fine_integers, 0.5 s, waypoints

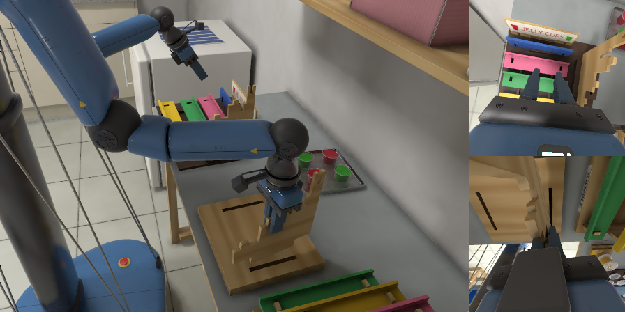R 510 -330 148, -1 0 -100, 30 -96 0, 13. L 423 325 209, 54 9 -84, 16 -99 0, 30. Base. Camera 300 -854 738, 17 78 -60, 98 -18 5
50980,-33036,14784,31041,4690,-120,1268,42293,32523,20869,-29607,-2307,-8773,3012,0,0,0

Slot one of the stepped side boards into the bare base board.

50921,-34585,13476,31282,2619,-42,22,42279,32547,20866,-29605,-2309,-8775,3012,2,-2,-2
